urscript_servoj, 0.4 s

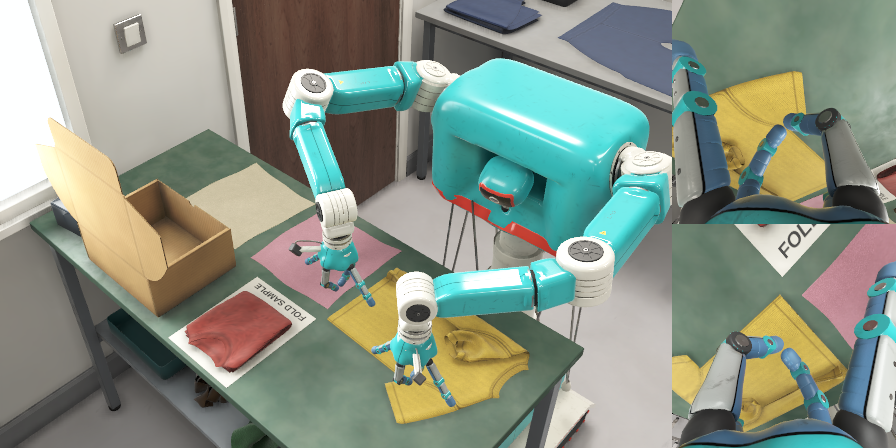R joints 98 44 -98 91 -76 70 62, 491 -149 104, -1 -1 -100, -100 0 1, 2, tips 0 -10 120, 94 0 111, 0 5 118, -94 0 111. L joints 89 30 -80 59 -85 84 46, 581 128 108, 0 0 -100, 100 0 0, 1, tips 0 9 119, 91 0 113, 0 -6 118, -91 0 113. Torso joints 411. Base. Camera 1312 677 1257, -54 -54 -64, -69 72 -3
servoj([1.7180, 0.7736, -1.7032, 1.5908, -1.3324, 1.2279, 1.0856]) # right
rq_move(251) # right
set_thumb([0.000, -0.010, 0.120]) # right
set_index([0.094, 0.000, 0.111]) # right
set_middle([0.000, 0.005, 0.118]) # right
set_ring([-0.094, 0.000, 0.111]) # right
servoj([1.5587, 0.5188, -1.3970, 1.0232, -1.4916, 1.4678, 0.8093]) # left
rq_move(252) # left
set_thumb([0.000, 0.009, 0.119]) # left
set_index([0.091, 0.000, 0.113]) # left
set_middle([0.000, -0.006, 0.118]) # left
set_ring([-0.091, 0.000, 0.113]) # left
set_torso([0.411])
set_base([0.000, 0.000, 0.0000])

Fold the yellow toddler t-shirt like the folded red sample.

servoj([1.6423, 0.7293, -1.7345, 1.5496, -1.4000, 1.1586, 1.0796]) # right
rq_move(221) # right
set_thumb([0.000, -0.016, 0.124]) # right
set_index([0.096, 0.000, 0.108]) # right
set_middle([0.000, 0.015, 0.123]) # right
set_ring([-0.096, 0.000, 0.108]) # right
servoj([1.4992, 0.4385, -1.4209, 0.8926, -1.5212, 1.4038, 0.7357]) # left
rq_move(220) # left
set_thumb([0.000, 0.015, 0.123]) # left
set_index([0.096, 0.000, 0.108]) # left
set_middle([0.000, -0.015, 0.123]) # left
set_ring([-0.093, 0.000, 0.111]) # left
